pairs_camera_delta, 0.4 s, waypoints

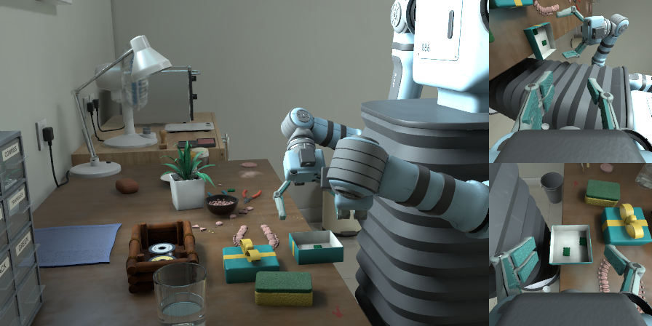R 141 108 1036, 8 85 -51, -100 4 -9, 112. L 179 46 835, 18 18 97, 6 -98 17, 60. Camera 430, -2 -97 -24

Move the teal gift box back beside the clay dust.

R: position x=+1 y=+43 z=+9 rotation rx=+0.0 ry=-0.8 rz=-0.2 grip=-6 | L: position x=+0 y=+0 z=+0 rotation rx=+0.1 ry=+0.0 rz=+0.0
